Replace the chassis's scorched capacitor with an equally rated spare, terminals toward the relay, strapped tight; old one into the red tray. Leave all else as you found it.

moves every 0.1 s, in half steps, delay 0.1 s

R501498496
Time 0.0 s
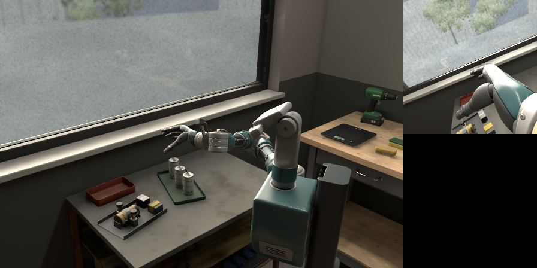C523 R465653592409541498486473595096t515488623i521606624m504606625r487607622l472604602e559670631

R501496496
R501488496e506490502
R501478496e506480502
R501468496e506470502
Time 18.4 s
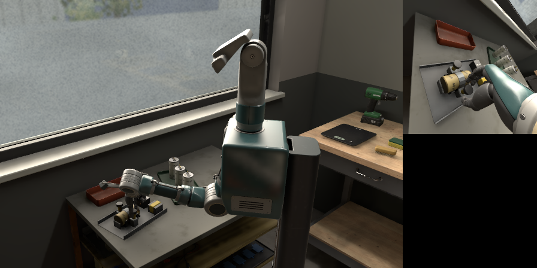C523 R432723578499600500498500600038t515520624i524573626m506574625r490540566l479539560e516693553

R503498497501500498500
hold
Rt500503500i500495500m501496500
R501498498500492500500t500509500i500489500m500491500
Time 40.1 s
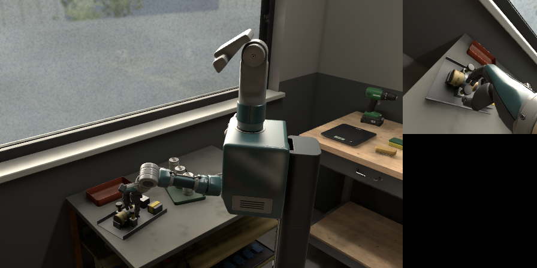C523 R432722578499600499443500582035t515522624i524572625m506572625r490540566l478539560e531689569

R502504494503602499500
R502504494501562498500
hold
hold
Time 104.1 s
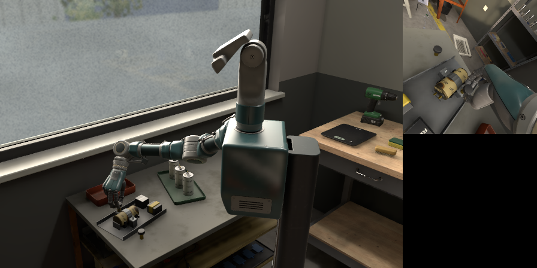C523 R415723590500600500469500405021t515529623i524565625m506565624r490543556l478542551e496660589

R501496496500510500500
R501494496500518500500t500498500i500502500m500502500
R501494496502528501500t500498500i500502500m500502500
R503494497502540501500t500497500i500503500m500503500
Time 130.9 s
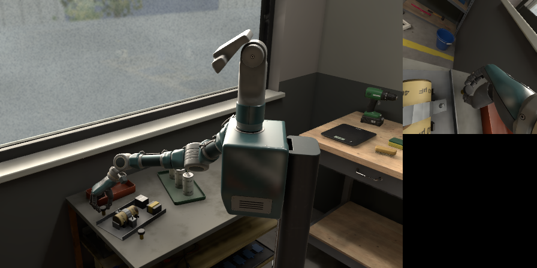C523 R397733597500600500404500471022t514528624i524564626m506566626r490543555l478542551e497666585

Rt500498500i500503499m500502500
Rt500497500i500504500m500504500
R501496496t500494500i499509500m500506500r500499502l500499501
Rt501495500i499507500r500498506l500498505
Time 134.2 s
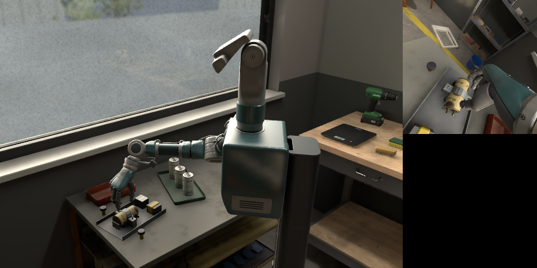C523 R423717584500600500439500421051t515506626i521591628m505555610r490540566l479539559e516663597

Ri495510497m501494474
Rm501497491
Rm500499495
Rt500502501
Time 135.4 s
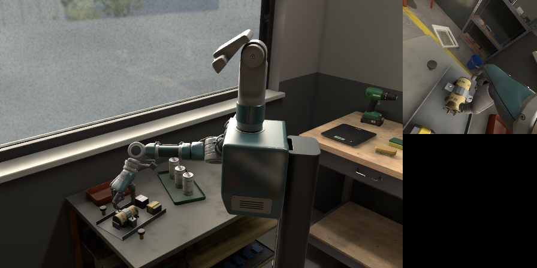C523 R423720584500600500439500420042t515504624i515580612m506544574r490540566l479539559e516664596

R501508498t501511484i501497498
R501506498t501510488i501497500
R501506498t499500501i500498500
R503508497t499500503i500495499m500500499r500500499l500500499
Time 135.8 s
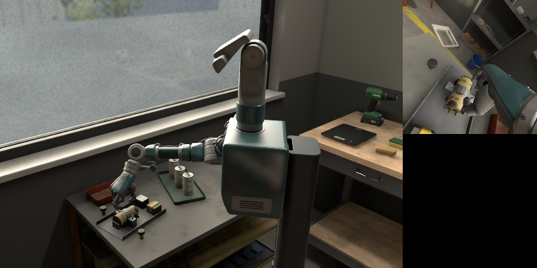C523 R423722584500600500439500421026t516518608i517573608m506544574r490540566l479539559e516665595

R503508497t500502498i499500500m501500500r500500501l500499500
R501506498t501502495i500501500m500500501
R501504498m500500501r500500501l500500501
Rt500502499
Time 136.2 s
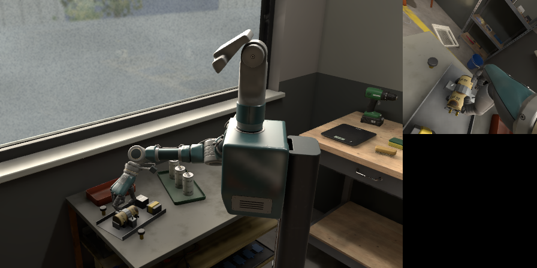C523 R423724584500600500439500421024t516518607i517572608m506544575r490540566l479539559e516666595

Rt500502499i500498499m500500499r500500499
Rt500505499i501495498m500500497r500500497l500500498
Rt500499500i500499500m500500499r500500499l501500500
R503502499t500501500i499502501m500500501r500500501
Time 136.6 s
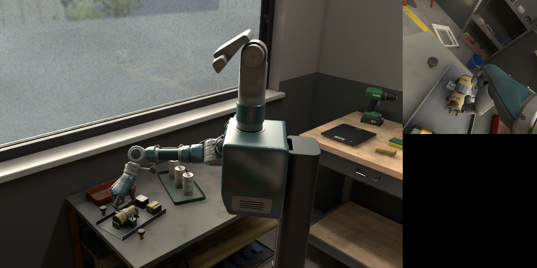C523 R423724584500600500439500421020t516521606i517569606m506544573r490540565l478539559e516666595

R503506497l500500501
R501508496
R501508496i500501500
R503508499
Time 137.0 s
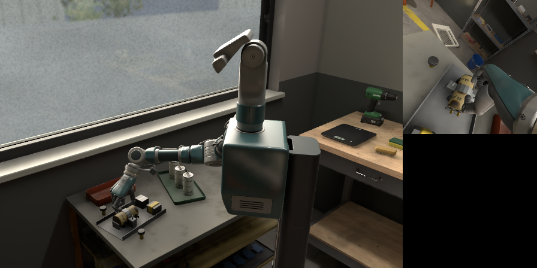C523 R423726584500600500439500421021t516522606i517572608m506544574r490540566l478539560e516666594

R503510499
R503510499
R501508498
R501508496
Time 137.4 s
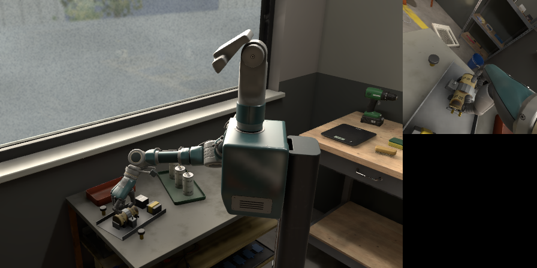C523 R423728584500600500439500421021t516522606i517573608m506544574r490540566l478539560e515667593

R501508496
R503506499
R503498499
hold
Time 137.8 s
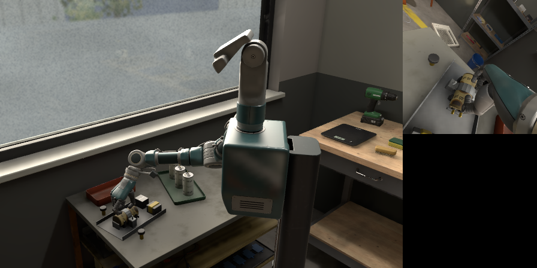C523 R423729584500600500439500421021t516522606i517572607m506544574r490540566l478539560e515667593

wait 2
Ri499501501
hold
Rt501504501i501496501
hold
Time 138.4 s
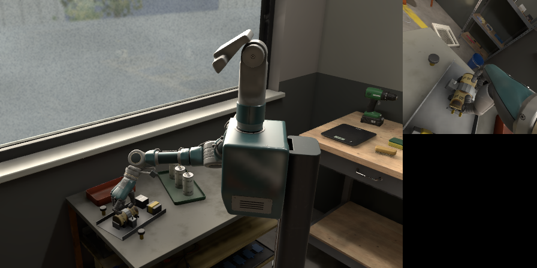C523 R423729584500600500439500421021t516522606i517572607m506544574r490540566l478539560e515667593

Rt501504500i501495500
Ri500495500
Rt500502500i500495500
Ri500495500
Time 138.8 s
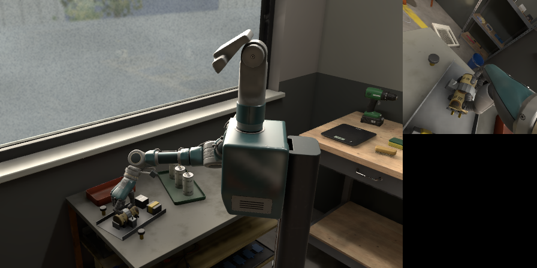C523 R423729584500600500439500421013t517526606i518566607m506544574r490540566l478539560e515667593

R503498497t500503500i500495500
Rt500503500i500495500
Rt500504500i500495500
Rt500500499i500499499
Rt501502498i501497498m500500498r500500498l501500498
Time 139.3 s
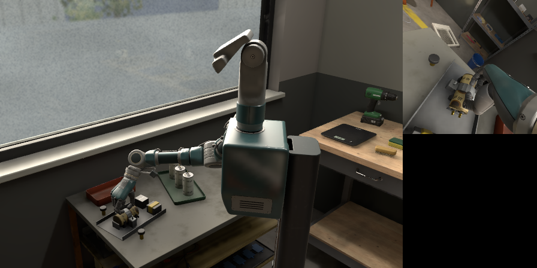C523 R423729584500600500439500421008t517529607i518561608m506544574r490540566l478539560e515667593

Rm500500497r500500497l501500497
R501500498t501504499i501496499m500500497r500500497
Ri501495498m500500497r500500497l500500497
Rt500504498i501494498m500500497r500500497
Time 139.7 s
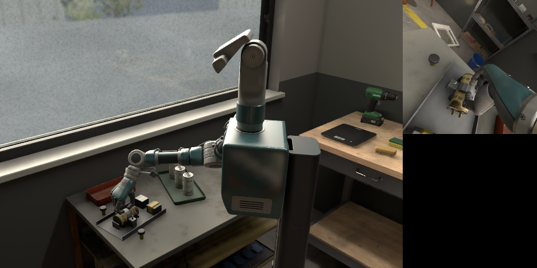C523 R423729584500600500439500421008t518530606i518562608m506544572r490540564l479539557e515667593

Rt500505498i501493497m500500497r500500497l501501498
Rm500500497r500500497l501501498
R503496499
R503488499m500500497r500501497l500500498
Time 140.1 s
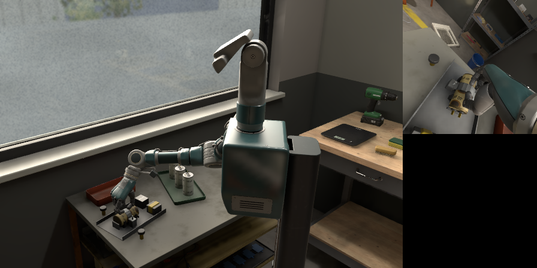C523 R423729584500600500439500421008t518530607i518562608m506544568r490540560l479540554e515667593

R501478496
R501468496t500505497m500500497l500501498
R512464495
R532466491m500501498r499501499l500501499
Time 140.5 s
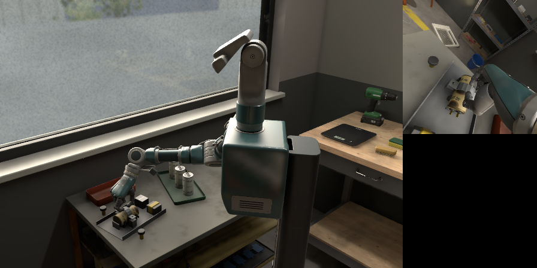C523 R423725584500600500439500421008t518530607i518562608m506544565r491541557l479540552e516666594

R557476484
R582486480
R600496477r500502499l500501499
R604498476
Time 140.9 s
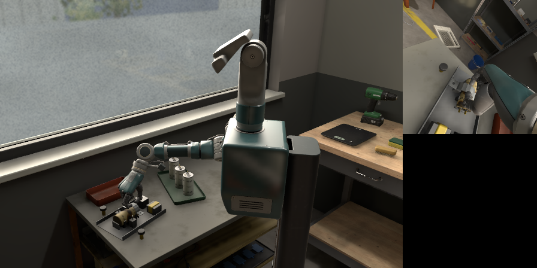C523 R434720581500600500439500421008t518530607i518562608m506545563r490541557l478541551e528663599

R602500475
R600502475
R589512478
R562532484499498497500
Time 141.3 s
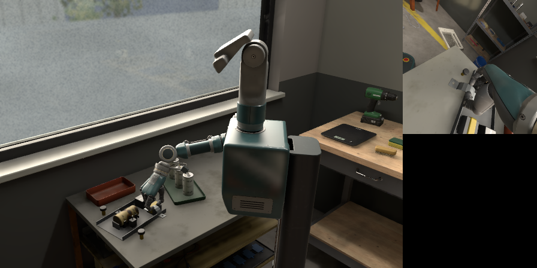C523 R457720577499600500439500421008t518530607i518562608m506545563r490543556l478542551e548652605

R535548490
R514556494
R505550497
R501538498
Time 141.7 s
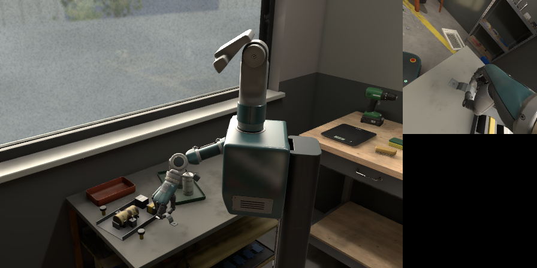C523 R466729575500600500439500421008t518530607i518562608m506545563r490543556l478542551e554652604

R501524498
hold
hold
hold
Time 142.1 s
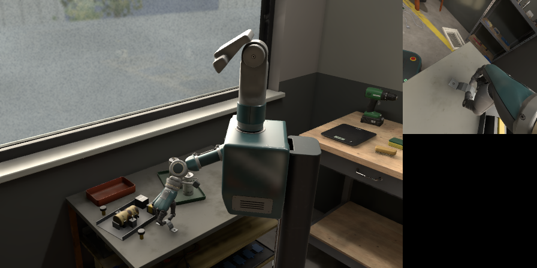C523 R466735575501600499439500421008t518530607i518562608m506545563r490543556l478542551e553656602

hold
R503500499
hold
R500500500
hold
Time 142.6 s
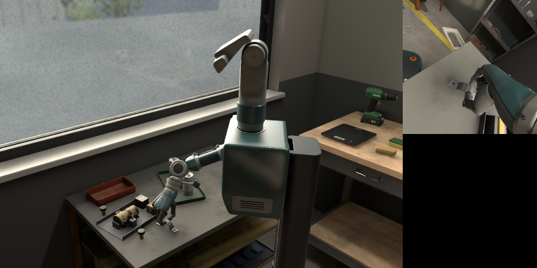C523 R466735575501600500439500421008t518530607i518562608m506545563r490543556l478542551e553656602

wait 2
R503500497
R503504497
R501506498
R501506498
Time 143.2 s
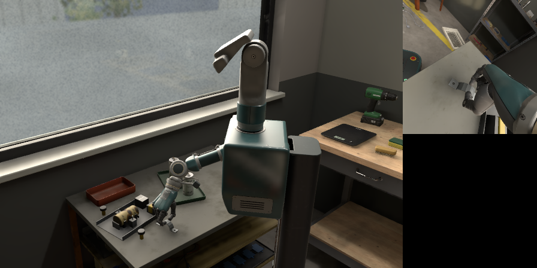C523 R466736575501600500439500421008t518530607i518562608m506545563r490543556l478542551e553657602

R501508498
R501508498
R503498499
hold
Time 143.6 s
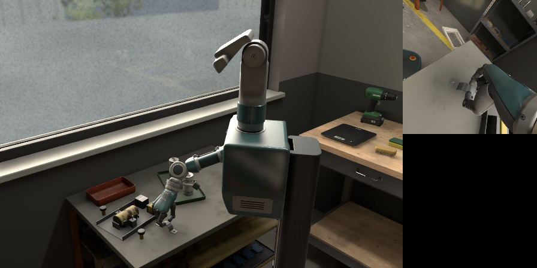C523 R466737575500600500439500421008t518530607i518562608m506545563r490543556l478542551e553658601

hold
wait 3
Rt500504498i501495498
Rt500501499i500498499
Rt500499500i500501500
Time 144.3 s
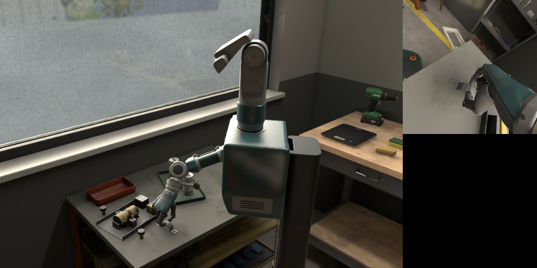C523 R466737575501600500439500421008t518530607i518562608m506545563r490543556l478542551e553658601

Rt500498500
Rt500497500i500502500
Rt500497500i500503500
Rt499493501i499508500m500499505r500498504l500498504
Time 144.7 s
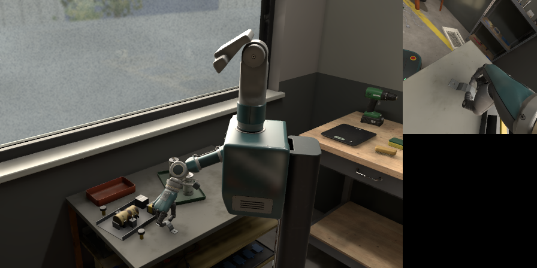C523 R466737575501600500439500421010t518528607i518563608m506545563r490543556l478542551e553658601

Rt498489502i498513500m500498507r500499504l500499503
Rt496486506i497516505m500498508r500498507l501498506
Rt497489507i498513508m500500506r500500504l500500503
Rm500501504r500500503l500500503
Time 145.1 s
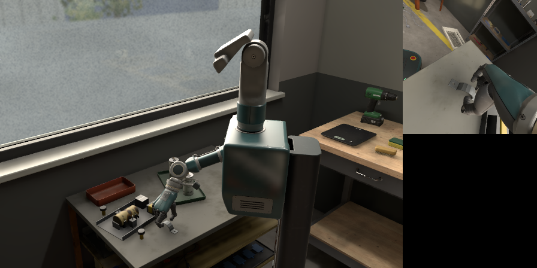C523 R466737575501600500439500421028t516517610i516576610m506543570r490541560l478540554e553658601

Rt499496503r500500502l500500502
Rr500500502
Rt501499500m500500501
Rt501500500r500499501l500500501
Rr500499501
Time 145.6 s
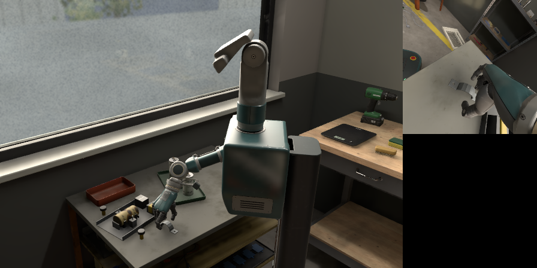C523 R466737575501600500439500421039t515509615i515584616m506544574r490541565l478540558e553658601

R501496496r500499501l501499501
R501486496
R501472498501500503500
R503448497508500509500
R499428496514500517500
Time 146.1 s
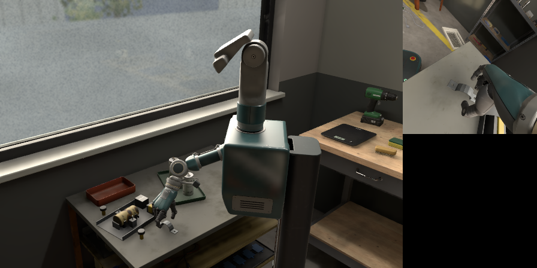C523 R466734575500600500439500421039t515509615i515584616m506544574r490540566l479539559e554656602

R482424497518498524500
R456434501519498527500
R428462509519500525500
R405488514518502522500
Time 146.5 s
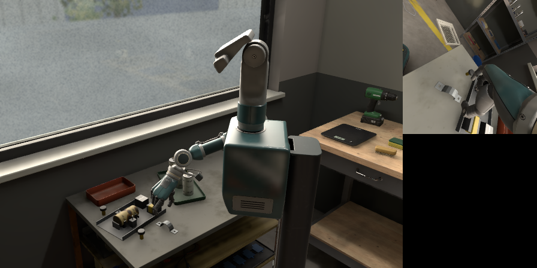C523 R461719576484598512440500420039t515509615i515584616m506544574r490540566l479539559e556645607

R396502518518500522500
R398504516518500522500
R407504515516500522500
R419504512515500519500
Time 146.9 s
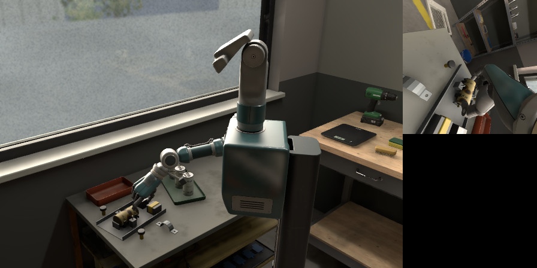C523 R439718580468592525439500421039t515509615i515584616m506544574r490540566l479539559e546658602

R441502509510500514500
R465500504507500511500
R485500502
hold
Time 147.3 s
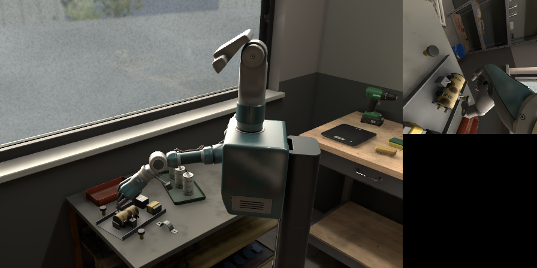C523 R424718583459585532439500421039t515509615i515584616m506544574r490540566l479539559e538665598

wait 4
R503498497
hold
hold
hold
Rt500499501i500503501m500500501
Rt501489504i500514501m499504512r500500506l500500502
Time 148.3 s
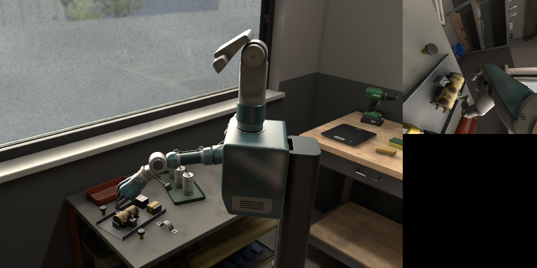C523 R424718583458585532439500421039t515509615i515584616m506544574r490540566l479539559e537666598

Rt501472503i502527498m498525534r498508527l500500515
Rt500461493i505537492m498565537r496543547l497520540
Rt500468488i505529491m499578520r494580534l492562538
Ri504518492m500557501r498578510l490583508
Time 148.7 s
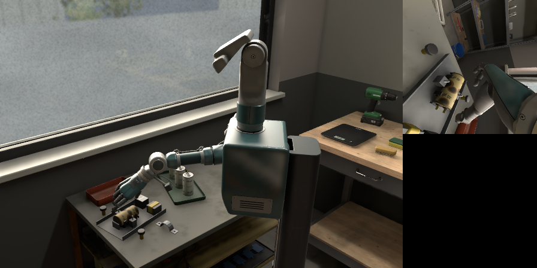C523 R424718583458585532439500421096t516475616i518618613m504586615r485562608l478546591e537666598

Rt500494494m500525494r501545494l491564484
Rt500498497m500510495r503517492l498529480
Rr502508496
R501504498t500505505i500495505m500496505r502497504l504492508
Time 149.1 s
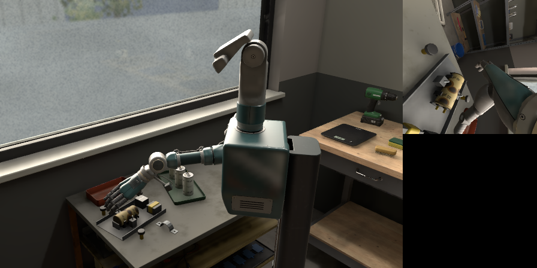C523 R424718583458585532439500421096t516464607i521629607m504628609r487627607l468624585e537666598

R501514498t500511509i500489509m500489509r501490509
R498524499t500511509i500488510m500488510r500488509l502491509
R498532499500502500500t500510507i500487509m500489508r500492506
R498536499i500495504m500495504r500495504l500495504
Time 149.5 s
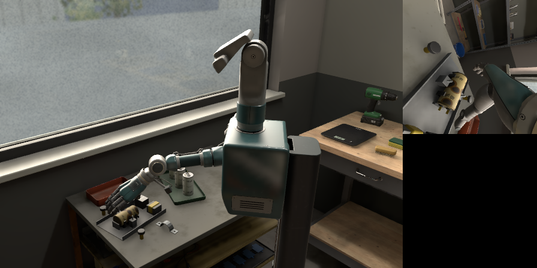C523 R423722583458585532439500421096t515474615i521619616m504618618r488618615l472614595e537667597

R501534498t500504502i500495503m500496502r500496503
R501528498t500503502
R501522496t500498500i500496502m500497501
R501514498t500500499i500495502m500497501
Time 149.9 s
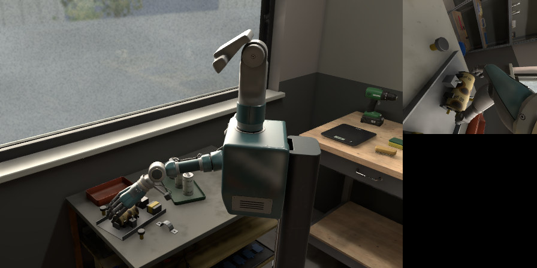C523 R423729583458585532438500421096t515480619i521612621m504613621r488613618l472610598e536670594

R503506499t500498499i500501500m500500501
Rt500503501i500502499m500501500
hold
R501498496
R503498497t500506503i500495503m500494503r500493503l500495503
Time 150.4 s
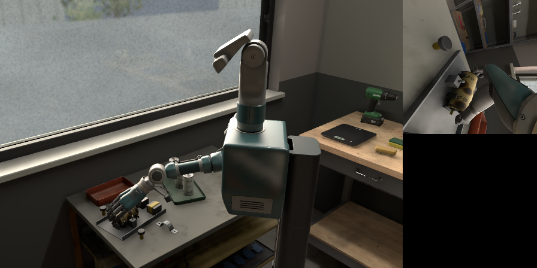C523 R423731584458585532439500421096t515481619i521612621m504612622r488613618l472610598e536670594

R507496498
R506494500i500493503l500495503
R504496499t500504502i500493503m500495501r500495501l500497502
Rt500501500i500499500m500495500r500494500
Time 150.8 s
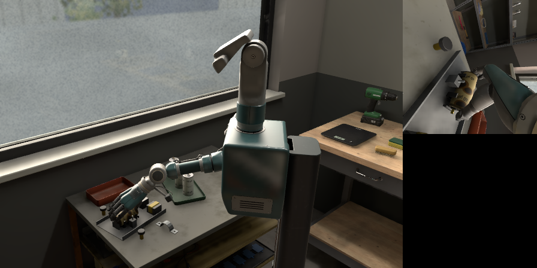C523 R424731584458585532439500421096t515486622i521607624m504607625r488607621l472605601e536670594

Rt500498499i500501500m500495500
Rm500495500r500495500
Ri500501500m500495500r500495500
Rt500501500i500499500m500499500r500498500l500499501
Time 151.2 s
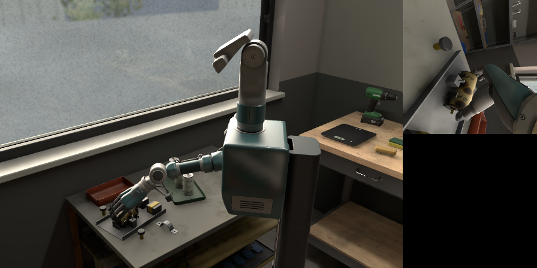C523 R424730584458585532439500421096t515484621i521608623m504601625r488600621l472603602e537670594

Rt500515504i500492503m500497501l501495503
Rt500530505i499484504m500493501
Rt501541503i499479504m500489500
hold
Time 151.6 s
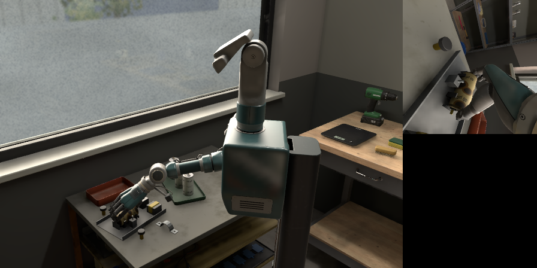C523 R424730584458585532438500421096t515487622i521605625m504600626r488598621l472599605e537670594

Rt502539503i500481504m500486500r500499500l500499501
R501494498m500485500
R501484498t502538503
R501468496e505494506
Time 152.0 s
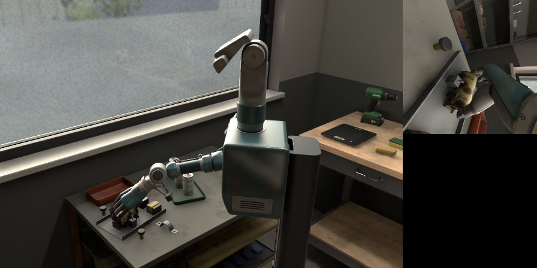C523 R424730584459585533438500421096t515489623i521604625m504601625r488598621l473597606e537670594

R501448496
R499438502
R491430516500504500500
R480442538500508500500
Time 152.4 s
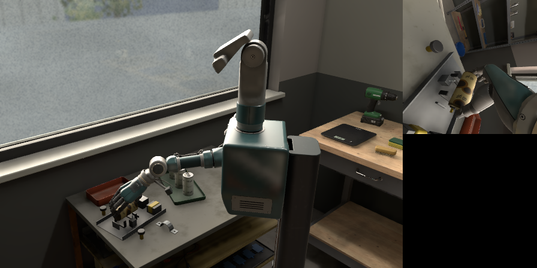C523 R424721584458585533439500421096t516490623i522604625m504601625r488597621l473596607e537667597

R467468565500512500500
R458488585500514500500
R457496589500514500500t500537503i499479504
R457496589502514501500
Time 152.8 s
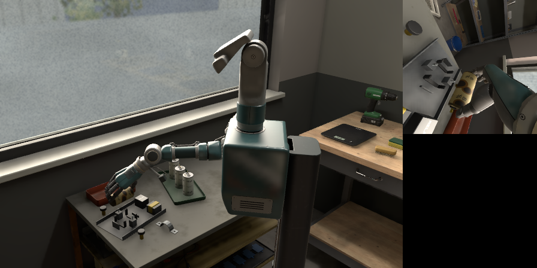C523 R417714598461585535432500426096t516490623i522604625m504601625r488597621l473596607e532664599

R460496588502516501500
R460494588501516503500
R458496587501516503500
R460502582502514501500
